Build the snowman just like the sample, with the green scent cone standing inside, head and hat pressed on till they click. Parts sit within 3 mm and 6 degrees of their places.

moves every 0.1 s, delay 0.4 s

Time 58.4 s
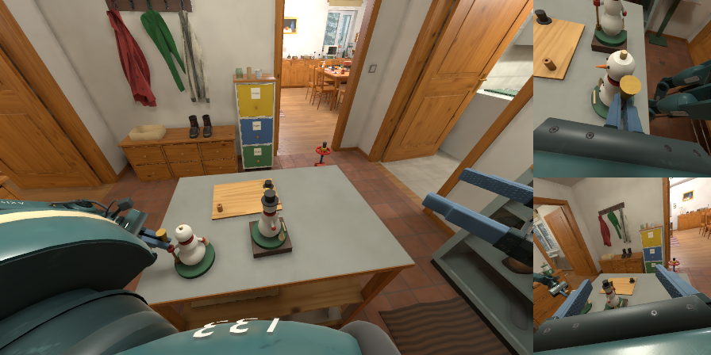C538 R569545303450508586586502550110e615588200 L428618322576564507509501400006e376525271

L499500500
L491498499
L483495500500500500536
L479494506500499500500
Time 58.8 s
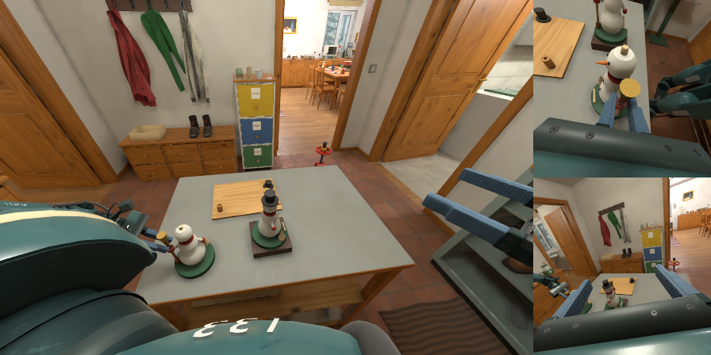C538 R569545303450508586586502550110e615588200 L428619322576564507509501400020e376526272

L480494515
L491497530500497500500
L504499544500495500500
L515500550500493500500
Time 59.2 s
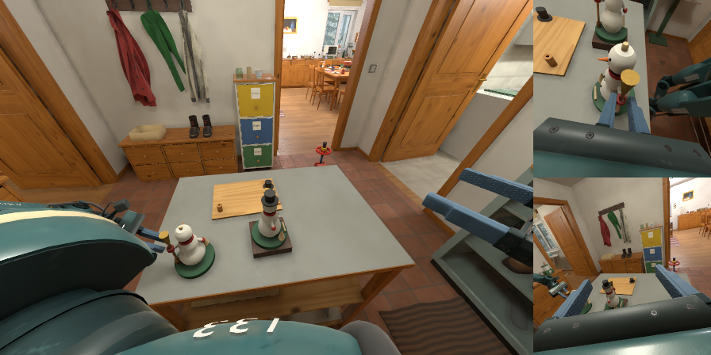C538 R569545303450508586586502550110e615588200 L425619322576564507509501400023e376525271

L522500550500491500500
L526501546500490500500
L529500544500489500500
L532500543500489500500
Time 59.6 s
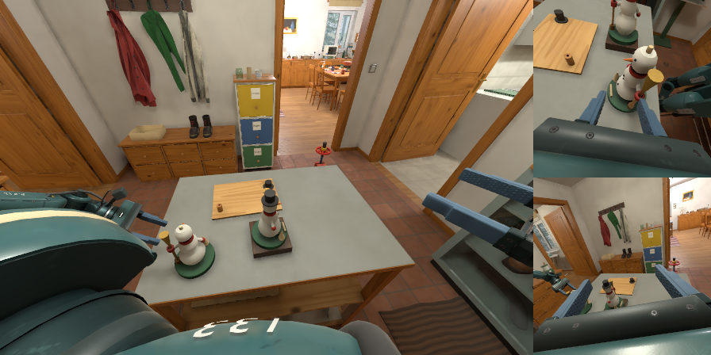C538 R569545303450508586586502550110e615588200 L421617334576564511513501401056e376528275

L534500541500488500500
L534500541501488500500
L534500540501488500500
L535500540500488500500
